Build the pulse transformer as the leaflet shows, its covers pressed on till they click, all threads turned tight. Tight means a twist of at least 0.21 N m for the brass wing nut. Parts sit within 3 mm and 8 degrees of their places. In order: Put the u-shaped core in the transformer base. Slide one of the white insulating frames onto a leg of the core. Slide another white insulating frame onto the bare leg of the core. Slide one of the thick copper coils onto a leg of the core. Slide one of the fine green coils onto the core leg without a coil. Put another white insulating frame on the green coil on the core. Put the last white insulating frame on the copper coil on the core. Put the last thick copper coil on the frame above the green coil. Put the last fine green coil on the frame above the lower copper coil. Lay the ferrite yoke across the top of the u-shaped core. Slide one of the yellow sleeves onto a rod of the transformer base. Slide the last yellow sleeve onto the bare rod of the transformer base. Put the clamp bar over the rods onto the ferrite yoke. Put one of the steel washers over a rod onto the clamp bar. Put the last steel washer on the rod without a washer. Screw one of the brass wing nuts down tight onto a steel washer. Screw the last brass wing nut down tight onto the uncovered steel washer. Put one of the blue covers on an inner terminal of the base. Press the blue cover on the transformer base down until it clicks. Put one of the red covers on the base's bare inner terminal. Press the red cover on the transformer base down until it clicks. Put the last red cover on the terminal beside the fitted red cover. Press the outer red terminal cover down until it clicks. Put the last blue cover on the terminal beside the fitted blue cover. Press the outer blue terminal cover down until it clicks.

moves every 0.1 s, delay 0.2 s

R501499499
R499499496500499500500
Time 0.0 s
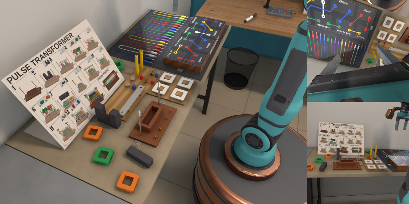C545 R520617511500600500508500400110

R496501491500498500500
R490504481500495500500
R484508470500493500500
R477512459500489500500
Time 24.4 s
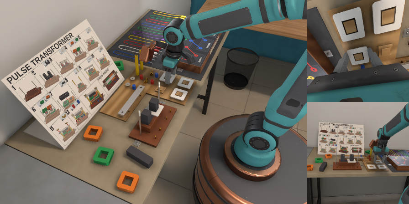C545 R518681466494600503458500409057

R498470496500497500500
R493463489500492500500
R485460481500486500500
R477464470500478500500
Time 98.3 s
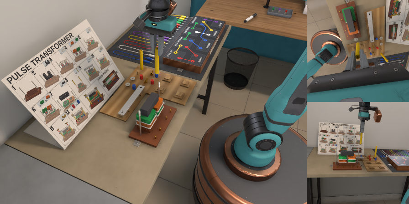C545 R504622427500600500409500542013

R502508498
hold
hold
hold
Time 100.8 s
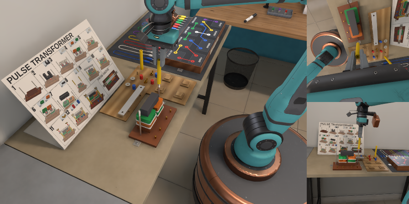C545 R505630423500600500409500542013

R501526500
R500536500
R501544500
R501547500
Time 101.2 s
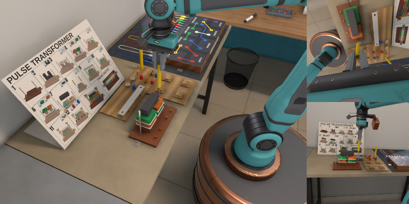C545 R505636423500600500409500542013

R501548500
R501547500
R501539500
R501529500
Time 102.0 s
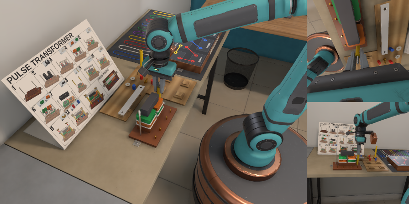C545 R505661423500600500409500542013

hold
R501500500500500500515
R501499500
hold
hold
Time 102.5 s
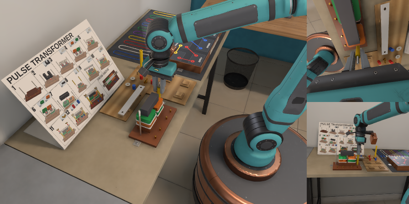C545 R505661423500600500409500542026

R501495500
R501490500
R500480500
R500468501
R499460505
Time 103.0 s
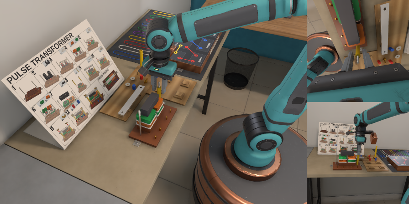C545 R505660423500600500409500542028

R497456513
R494461524
R490471537
R487481549
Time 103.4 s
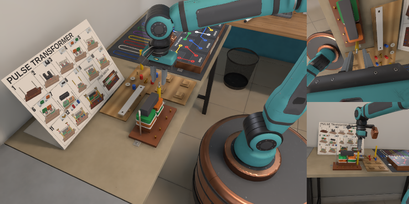C545 R504649425500600500409500542028

R484489558
R484493562
R483495564
R483496565
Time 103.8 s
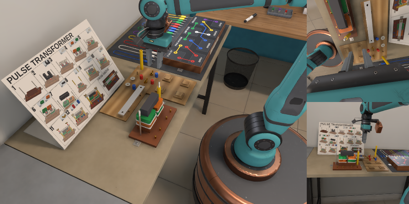C545 R500641439500600499409500542028

R482496565
R482497565
R482498564
R484503559
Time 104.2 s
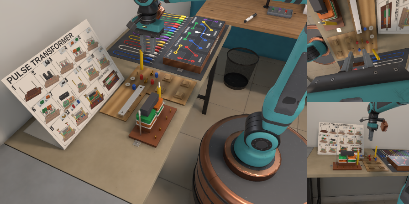C545 R494640460500600499409501542028

R486511551
R490521538
R494530524
R497532513
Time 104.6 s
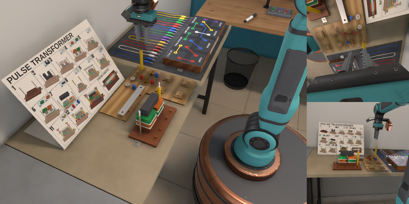C545 R488641480500600499409501542028

R500527505
R500518501
R501509499
hold
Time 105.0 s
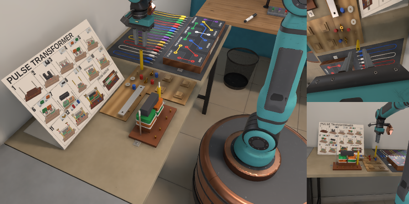C545 R486651486500600499409501542028

hold
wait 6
R501502498
R501507498
R501515499
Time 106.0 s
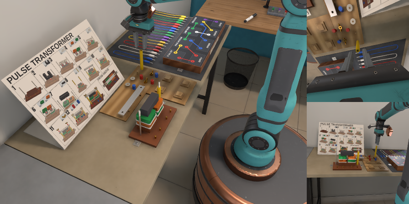C545 R486653486500600500409500542028

R501521499
R501521499
R501516499
hold
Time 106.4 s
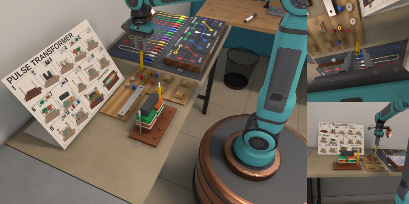C545 R486658486500600500409500542028

hold
R501500499
hold
hold
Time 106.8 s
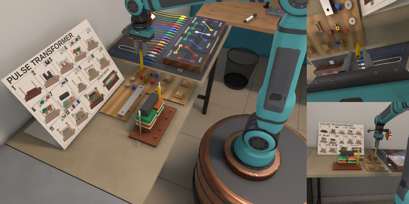C545 R486662486500600500409500542028

R501499499500500500472
hold
hold
hold
R501495500
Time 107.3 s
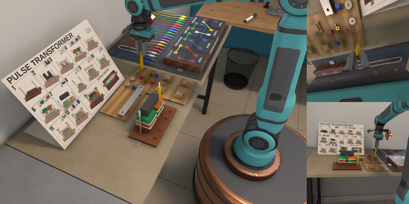C545 R486662486500600500409500542013

R501490500
R501478499
R501464499
R501453494
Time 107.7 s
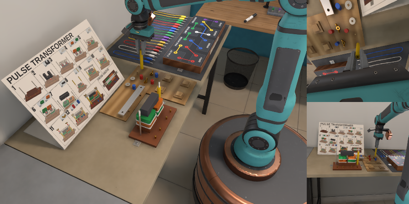C545 R486661486500600500409500542013

R501447487
R502451474
R502458460
R502468447
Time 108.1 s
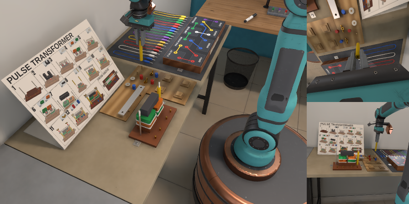C545 R486646484500600500409500542013

R502476437
R502480431
R502483429
R502483428
